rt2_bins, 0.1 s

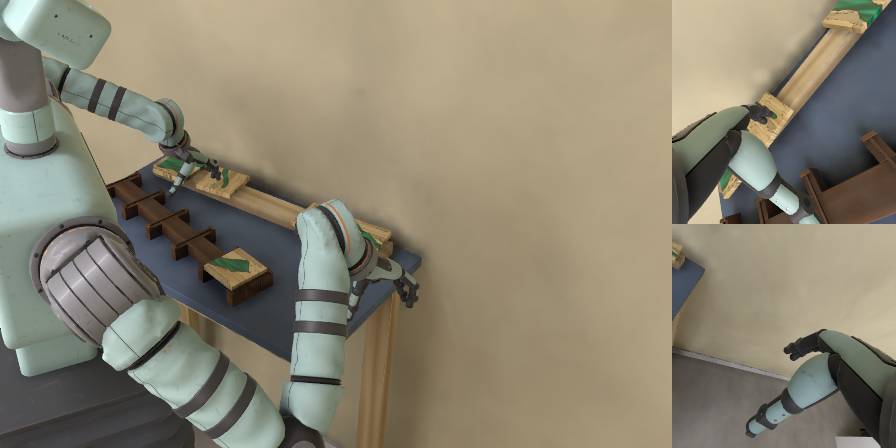R 423 -197 254, 0 0 -100, 100 0 0, 81, tips 13 -10 103, 18 89 104, 3 90 105. L 336 459 85, -16 -9 -98, -87 -46 19, 81, tips 13 31 89, 18 -110 90, 3 -111 91. Base. Camera -72 -993 1081, 38 72 -59, 90 -44 4

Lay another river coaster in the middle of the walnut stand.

0 128 128 128 128 128 128 0 128 128 128 128 128 128 128 128 128 128 149 127 129 128 132 0 128 128 128 128 128 128 128 128 128 128 128 128
